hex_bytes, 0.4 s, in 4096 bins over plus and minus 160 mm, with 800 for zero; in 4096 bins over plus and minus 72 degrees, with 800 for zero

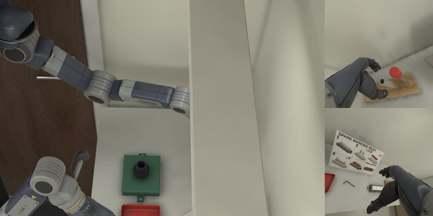R -120 1262 580, 0 100 0, 91 0 -42, 96, tips 15 -12 123, 21 106 124, 4 106 125, -13 107 122, -28 104 102. L 205 1465 1001, 0 100 0, -99 0 -17, 64, tips 15 -7 125, 24 -87 126, 6 -87 125, -10 -40 66, -22 -39 60. Base. Camera 1664, 2 79 61, 100 -2 0

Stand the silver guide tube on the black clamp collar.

8008008008008008000008008008008008008008008008008008008008008008007A780C88D7FE7FF7C688C80277780080388F800800898800800800800800800800800800800
